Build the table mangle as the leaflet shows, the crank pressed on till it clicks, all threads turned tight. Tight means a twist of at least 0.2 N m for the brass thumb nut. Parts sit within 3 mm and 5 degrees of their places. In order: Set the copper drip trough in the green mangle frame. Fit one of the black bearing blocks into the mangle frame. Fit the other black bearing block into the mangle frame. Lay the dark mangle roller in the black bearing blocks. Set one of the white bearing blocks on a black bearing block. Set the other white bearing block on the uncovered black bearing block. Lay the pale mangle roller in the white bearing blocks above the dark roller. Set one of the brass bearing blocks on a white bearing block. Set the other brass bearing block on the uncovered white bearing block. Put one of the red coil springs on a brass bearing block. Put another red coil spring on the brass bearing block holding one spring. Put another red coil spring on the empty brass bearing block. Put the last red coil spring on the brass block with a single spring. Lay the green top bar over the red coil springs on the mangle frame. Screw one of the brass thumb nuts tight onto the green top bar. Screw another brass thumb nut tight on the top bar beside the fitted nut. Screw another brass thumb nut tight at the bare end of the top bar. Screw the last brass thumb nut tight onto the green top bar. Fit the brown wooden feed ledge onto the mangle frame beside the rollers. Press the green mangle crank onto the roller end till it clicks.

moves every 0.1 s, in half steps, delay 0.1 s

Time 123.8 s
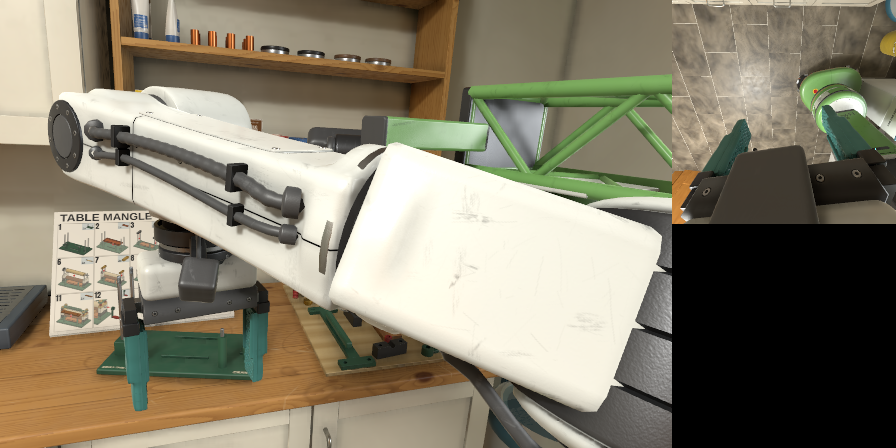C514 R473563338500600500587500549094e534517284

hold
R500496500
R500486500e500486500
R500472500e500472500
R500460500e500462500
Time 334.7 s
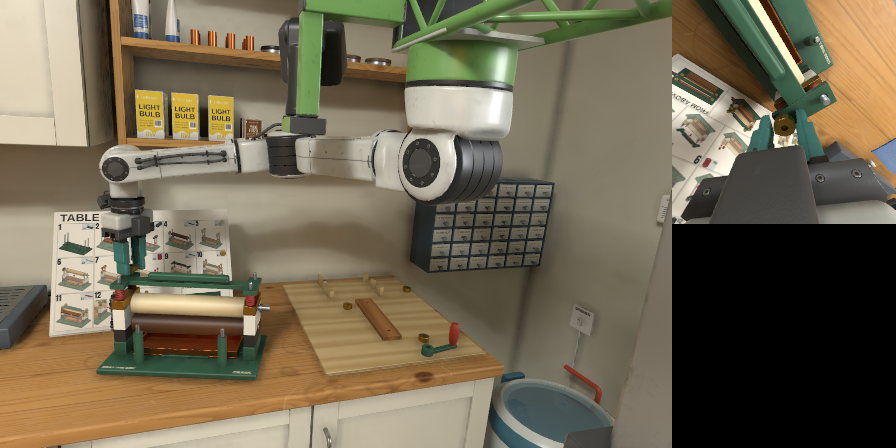C514 R394585467501600500482500402027e479515467

R500498500500474500500
hold
hold
hold
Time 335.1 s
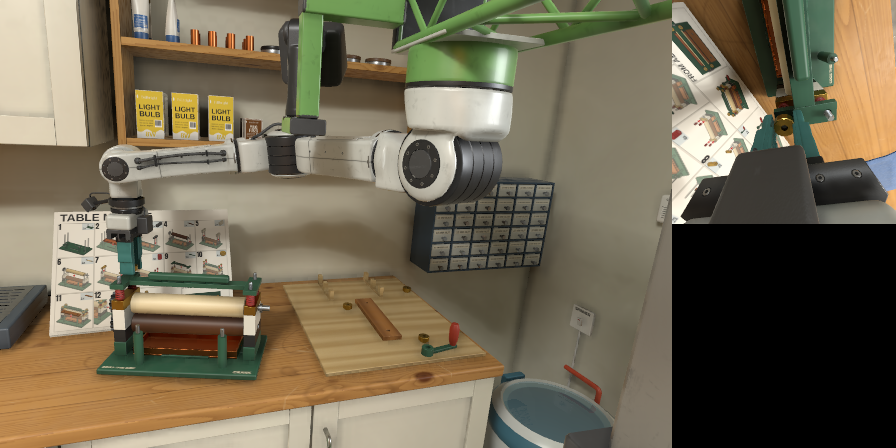C514 R394585467501600500503500400024e479515467

R500498500500502500504
hold
hold
R500498500500542500500
R500498500500586500500e500496500
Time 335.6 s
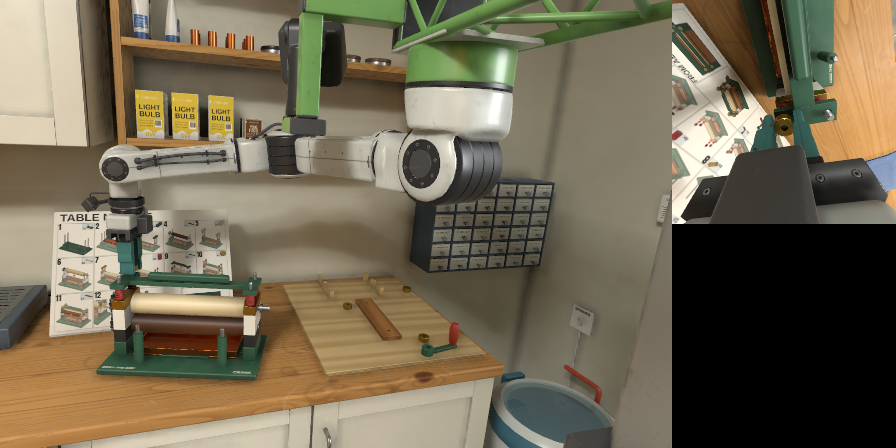C514 R394585467501600500491500400024e479515467

R500498500500604500500
R500498500500606500500
R500498500500606500500e502500501
R500498500502606499500
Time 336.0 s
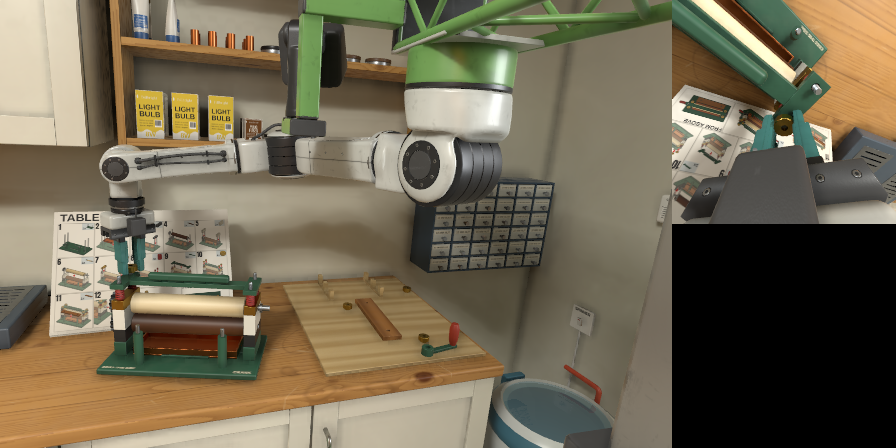C514 R394585467500600499424500435024e479515467

R500498500502606499500e502492499
R500498500500606500500
R500498500502606499500
R502498499502606499500e502498501
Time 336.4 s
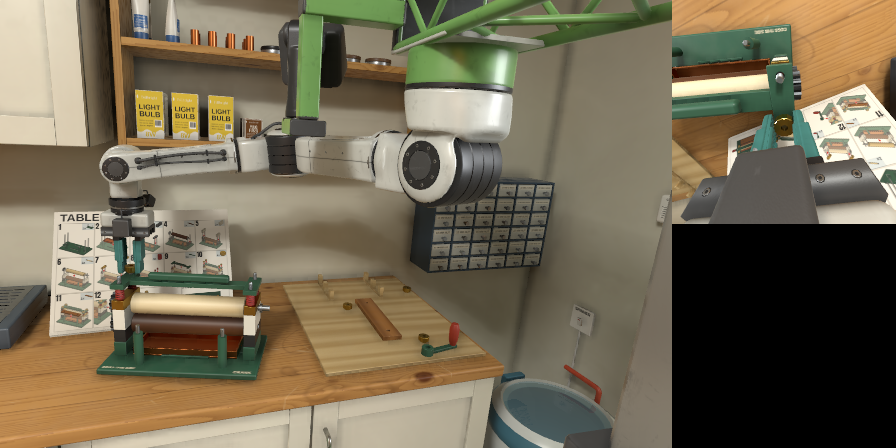C514 R394585467500600500400500507024e479515467

R502498499500606500500
R502498499500606500500e502494501
R502498499500606500500
R502498499500606500500
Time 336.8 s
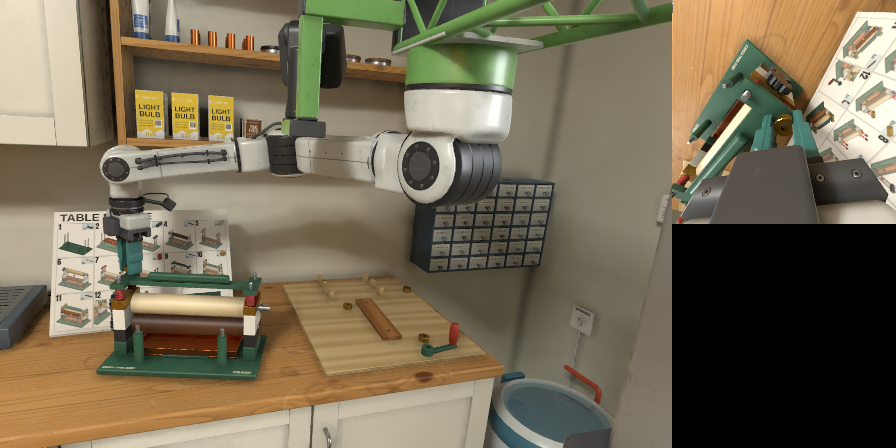C514 R394585467500600500434500575024e479515467

R502498499500606500500e498496501
R502498499499606498500
R502498499499606498500
R502498499502606499500e500496500
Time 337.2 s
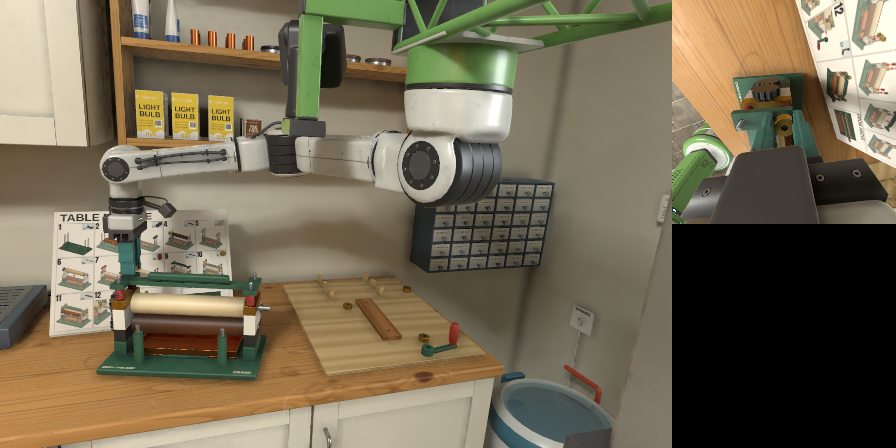C514 R394585467500600499506501600024e479515467

R502498499502606499500
R502498499499606498500e499494498
R502498499500606500500
R502496499500606500500e502492501
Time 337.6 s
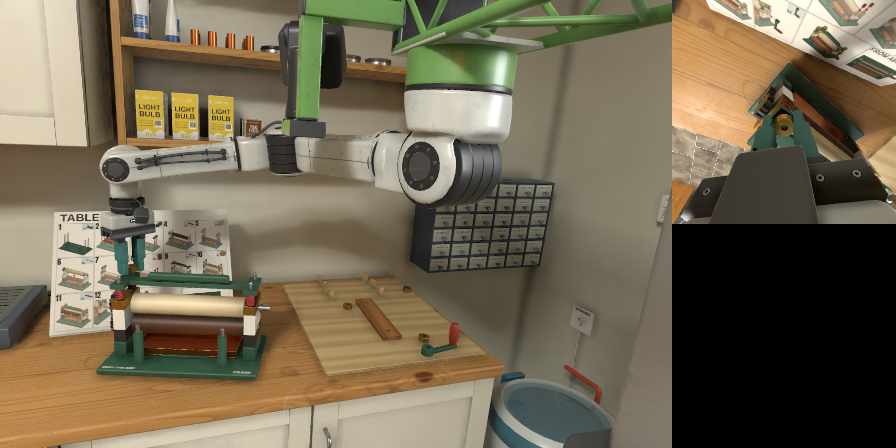C514 R394585467500600500574500567024e479514467

R502496499500606500500
R502496499500606500500e496492499
R502496499500606500500
R502496499500606500500
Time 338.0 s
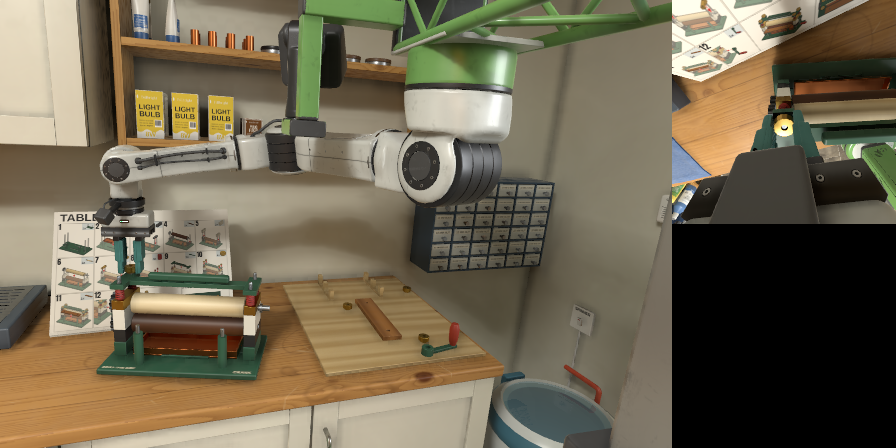C514 R394585467500600500600500496024e479513467

R502496499500606500500e500494500
R502496499500602500510
R502496499500590500507
R502496499500568500500e498496501
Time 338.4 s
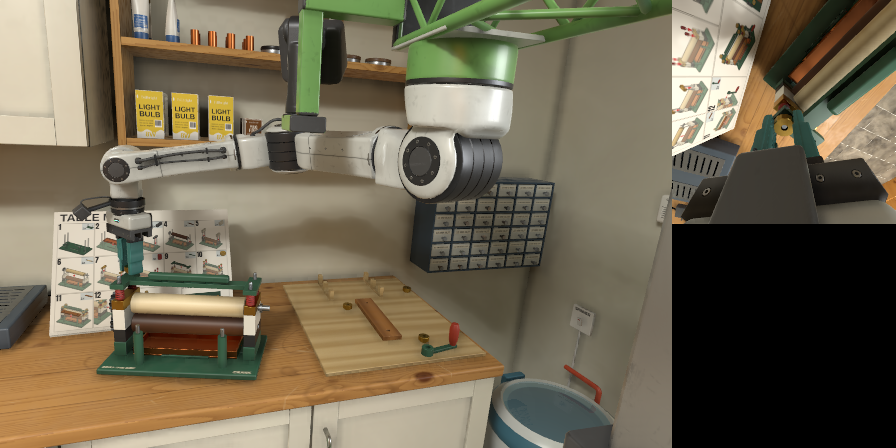C514 R394585467500600500572500431024e479513467

R502496499500514500500
R500496500500460500500
R500498500500418500500e498498499
R499502498500396500500
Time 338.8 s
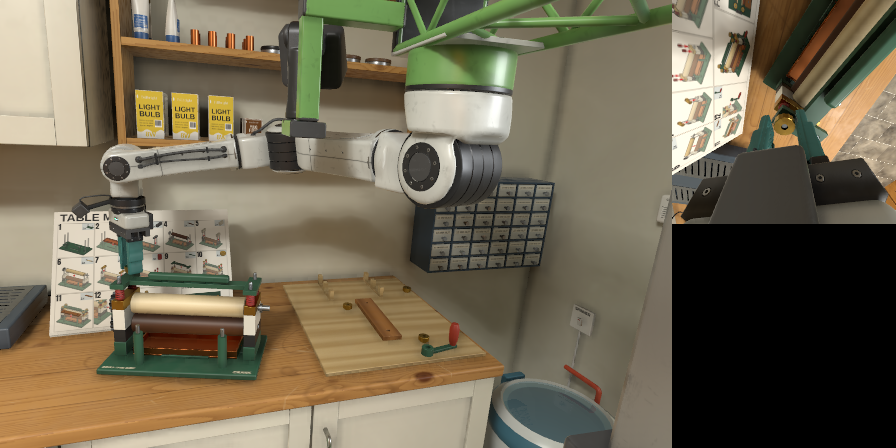C514 R394584467500600500584500445031e479513467

R499500498500388500500
R502500499500386500500e498502501
R500498500500386500500
R500498500500386500500
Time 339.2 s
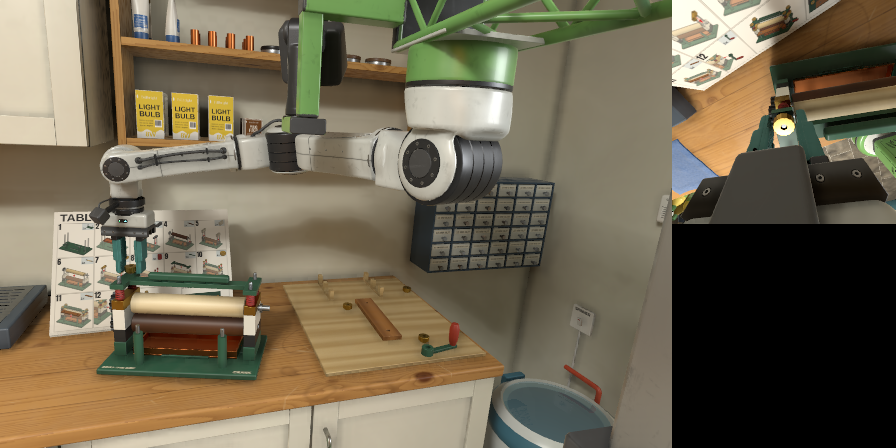C514 R394585467500600500599500514031e479513467

R500500500500386500500e500504500
R500500500500386500500
R502498499500386500500e498498501
R502500499500386500500
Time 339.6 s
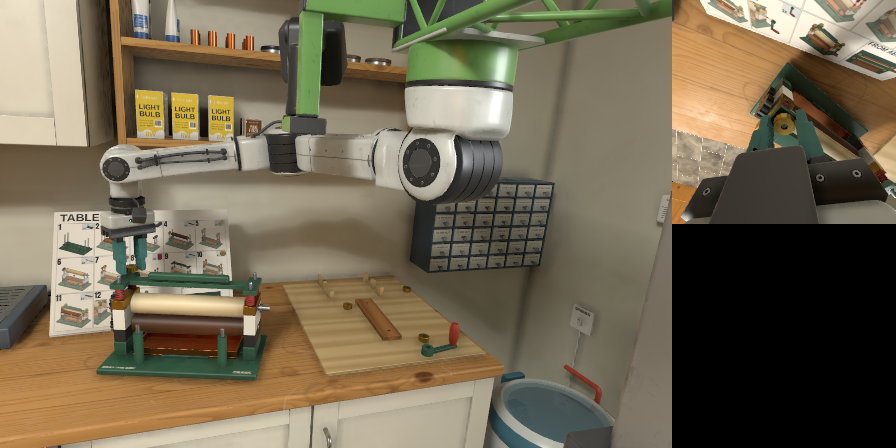C514 R394585467500600500547500588031e479514467

R500498500500386500500
R500498500500386500500e500500500
R500500500500386500500
R500500500500386500500e498498499
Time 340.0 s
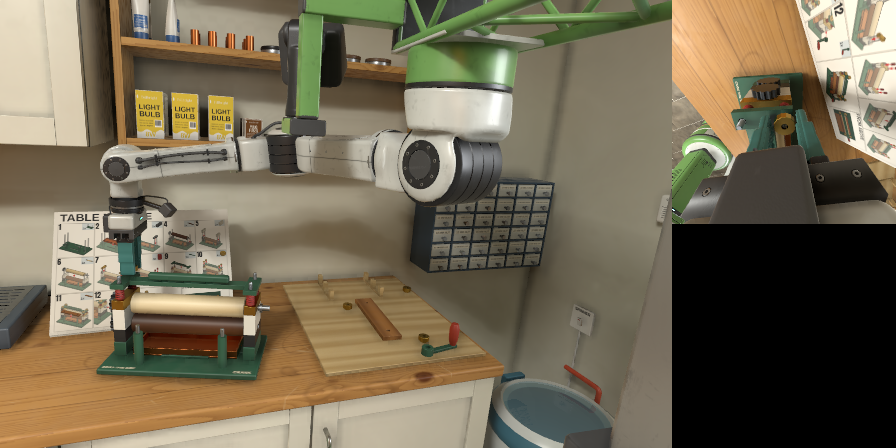C514 R394584467500600500475500597031e479514467

R500500500500386500500
R502498499500386500500
R502498499500386500500e502500501
R500500500500386500500
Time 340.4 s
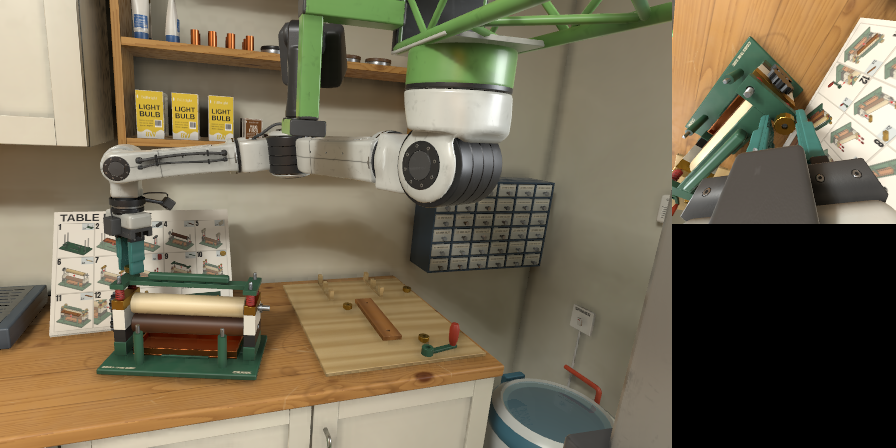C514 R394585467500600500407500537031e479515467

R500498500500386500500e498498499
R500500500500386500500
R500500500500386500500e502496499
R499500498500386500500
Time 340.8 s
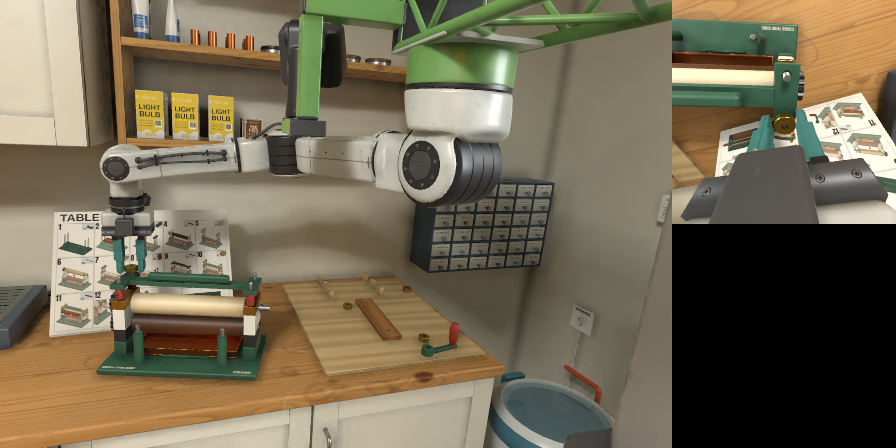C514 R394585467501600500410500456031e479515467

R499498498500386500500
R502500499500386500486e498500501
R500500500498386501500
R500498500498394501500
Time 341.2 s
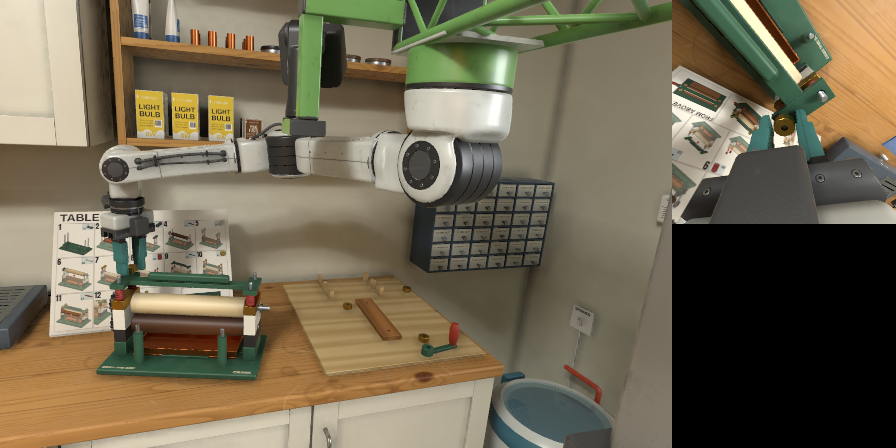C514 R394584467501600500473500404031e479515467

R500500500500434500500
R500498500500476500500
R500498500500496500500
hold
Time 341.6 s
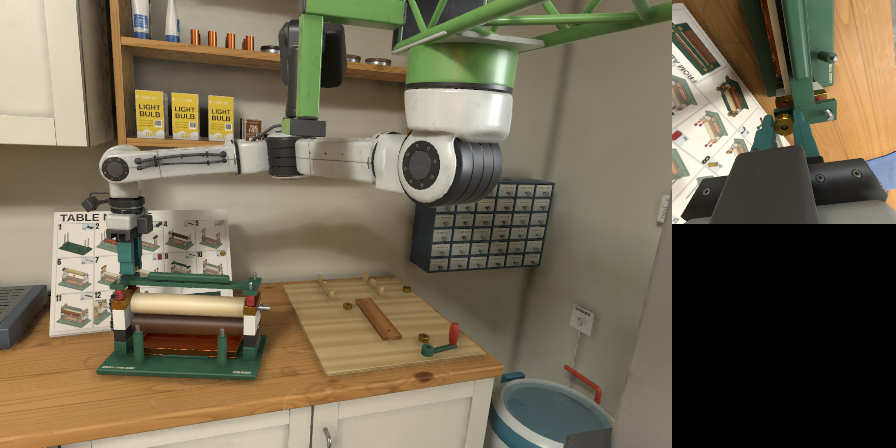C514 R394585467501600500502500400024e479516467

hold
R500498500500500500504
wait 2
R500498500500544500500e500494500
R500498500500586500500
R500498500500604500500e500492500
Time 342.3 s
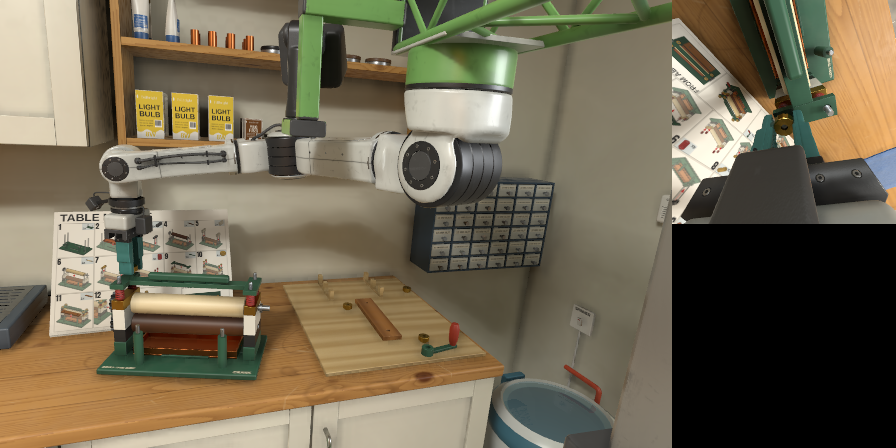C514 R394585467501600499472500404024e479516467

R500498500500606500500
R500498500502606499500
R500498500502606499500e498498499
R500498500502606499500
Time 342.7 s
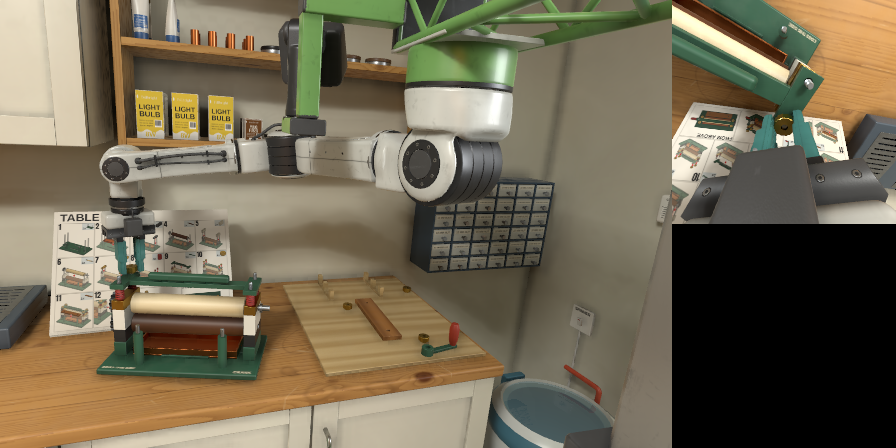C514 R394585467500600499413500451024e479515467

R500498500502606499500e498496499
R502498499502606499500
R502498499500606500500e501498502
R502498499500606500500
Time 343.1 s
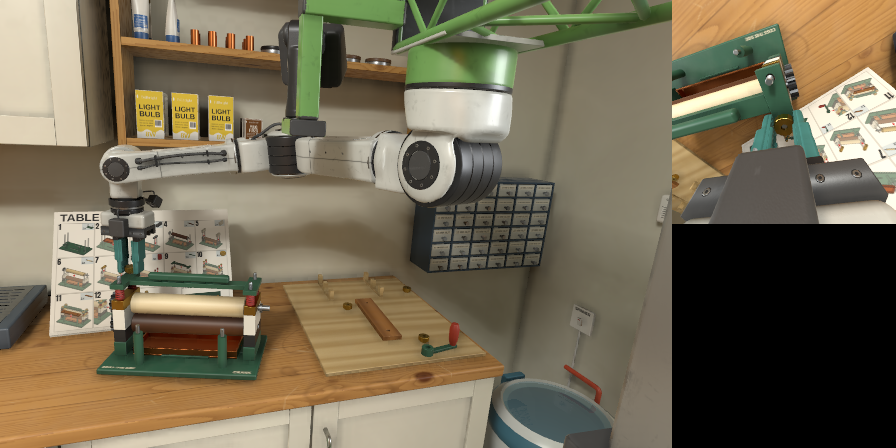C514 R394585467500600500404500526024e479515467

R502498499500606500500e498496501
R502498499500606500500
R502498499500606500500e498498501
R502498499499606498500
